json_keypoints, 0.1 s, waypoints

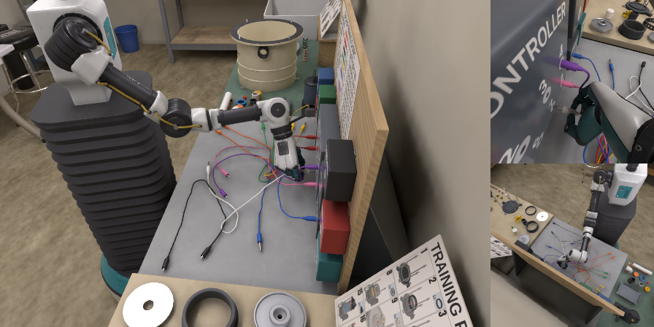R 612 -336 853, 48 5 -88, -36 -90 -25, 2, tips 18 34 107, 18 56 108, 7 45 63, -10 44 56, -23 42 51. Base. Camera 340 -1115 1583, 9 76 -64, 99 -16 -5
{"arm": {"points": [554.4, -342.6, 958.4, 615.9, -326.3, 856.0, 607.9, -346.1, 850.5], "thumb": [18.0, 33.8, 106.6], "index": [18.5, 56.4, 108.5], "middle": [6.6, 45.2, 62.5], "ring": [-10.5, 43.5, 55.8], "little": [-22.6, 41.6, 50.8]}, "base": [0.0, 0.0, 0.000]}

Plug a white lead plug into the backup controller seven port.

{"arm": {"points": [555.7, -343.4, 958.6, 616.7, -327.8, 856.0, 609.5, -345.7, 851.0], "thumb": [18.8, 44.1, 100.7], "index": [20.4, 45.2, 102.2], "middle": [6.6, 45.2, 61.8], "ring": [-9.9, 43.1, 55.2], "little": [-22.3, 41.6, 50.9]}, "base": [0.4, 0.2, -0.001]}
